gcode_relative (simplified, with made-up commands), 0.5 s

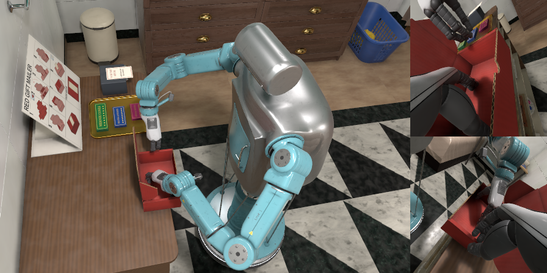R 438 -86 101, 0 -13 -99, 5 99 -13, 13, tips 15 34 124, 21 63 125, 4 60 126. L 437 69 15, 2 -2 -100, -56 83 -3, 96, tips 17 10 122, 22 -106 124, 5 -106 125. Base. Camera 534 763 1234, -20 -59 -78, -97 22 8

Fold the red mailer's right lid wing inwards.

T1 G91 G1 X10.4 Y-27.4 Z10.7 A19.9 B-1.8 C-4.7 S1.4
T1 M100 (thumb) 0.2 5.9 0.1
T1 M100 (middle) 0.0 -6.5 -0.1
T2 G91 G1 X0.0 Y0.0 Z0.0 A0.0 B0.0 C0.0 S86.1
